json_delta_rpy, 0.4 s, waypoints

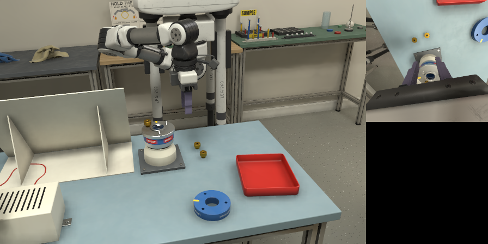R 652 -66 184, -1 0 -100, 100 8 -1, 42. Base. Camera 1557 -156 588, -89 7 -45, 10 99 -4

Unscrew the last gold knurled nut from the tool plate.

{"arm": {"position": {"x": -14.0, "y": -94.9, "z": 3.6}, "rotation": {"roll": -0.3, "pitch": 0.0, "yaw": -26.5}}}
